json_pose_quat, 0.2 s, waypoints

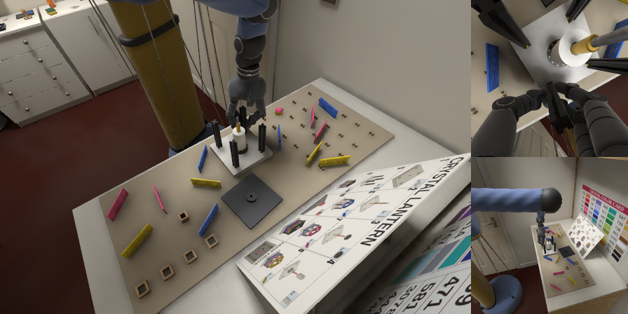R 619 -246 949, -6 -8 -100, -78 -62 9, 0, tips 0 -11 175, 15 16 178, -15 -2 173. Base. Camera 952 -676 1472, -41 45 -79, 80 60 -7
{"arm": {"position": [0.619, -0.246, 0.949], "rotation": [0.047, 0.899, -0.435, -0.009], "gripper": 0.000, "thumb": [0.000, -0.011, 0.175], "index": [0.015, 0.016, 0.178], "middle": [-0.015, -0.002, 0.173]}, "base": [0.000, 0.000, 0.000]}

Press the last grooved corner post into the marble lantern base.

{"arm": {"position": [0.619, -0.246, 0.941], "rotation": [0.047, 0.900, -0.434, -0.011], "thumb": [0.000, 0.010, 0.164], "index": [0.015, -0.013, 0.164], "middle": [-0.015, -0.009, 0.168]}}
